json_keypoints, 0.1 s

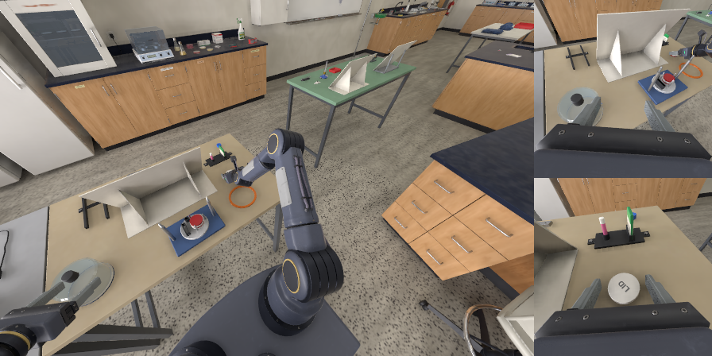R 693 -295 23, 82 -6 -56, -7 -100 0, 79. L 408 286 213, 71 -41 -57, -50 -87 0, 78. Base. Head -37 49. Camera 36 -47 743, 52 -40 -75, -61 -80 0
{"right": {"points": [594.0, -288.0, 90.8, 696.5, -245.6, 23.4, 689.4, -344.4, 23.2]}, "left": {"points": [322.8, 335.5, 281.2, 383.6, 243.7, 212.6, 432.6, 328.9, 212.6]}, "base": [0.0, 0.0, 0.000], "head": [-0.651, 0.848]}

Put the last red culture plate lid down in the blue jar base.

{"right": {"points": [594.0, -287.6, 84.6, 696.6, -245.2, 17.2, 689.5, -344.1, 17.1]}, "left": {"points": [322.6, 335.5, 281.3, 383.4, 243.6, 212.8, 432.4, 328.8, 212.7]}, "base": [-0.1, -0.1, 0.000], "head": [-0.650, 0.848]}
